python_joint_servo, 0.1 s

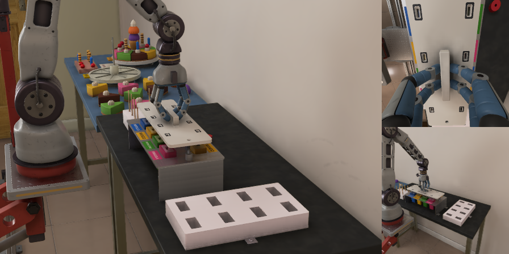R joints 3 4 133 0 42 -3, 636 -20 165, 0 0 -100, 100 0 0, 11, tips 18 -13 146, 18 14 146, -18 14 146, -18 -13 146. Torso joints 413. Camera 223 -1509 698, 28 89 -35, 95 -31 -1
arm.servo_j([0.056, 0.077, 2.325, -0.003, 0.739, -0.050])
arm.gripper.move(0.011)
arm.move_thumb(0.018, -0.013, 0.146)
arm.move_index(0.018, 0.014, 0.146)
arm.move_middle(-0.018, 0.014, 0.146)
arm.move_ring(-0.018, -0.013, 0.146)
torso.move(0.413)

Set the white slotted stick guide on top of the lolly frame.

arm.servo_j([0.056, 0.079, 2.330, -0.003, 0.733, -0.050])
arm.gripper.move(0.000)
arm.move_thumb(0.018, 0.002, 0.139)
arm.move_index(0.018, -0.008, 0.135)
arm.move_middle(-0.018, -0.009, 0.134)
arm.move_ring(-0.018, 0.009, 0.135)
